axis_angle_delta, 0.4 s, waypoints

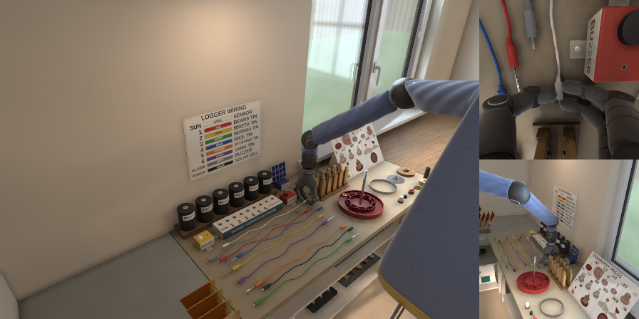R 853 -304 3, 1 -3 -100, 100 2 1, 5, tips 0 -15 159, 15 13 160, -15 13 161. Base. Camera -91 650 937, 76 -45 -46, -52 -85 -3

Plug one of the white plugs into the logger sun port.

position: -0.2 -0.9 0.0; rotation: -0.78 0.56 0.28 0.1; gripper: 0.2; thumb: 0.0 0.2 -0.3; index: 0.0 -0.2 -0.2; middle: 0.0 -0.2 -0.2
base: 0.0 0.0 0.0
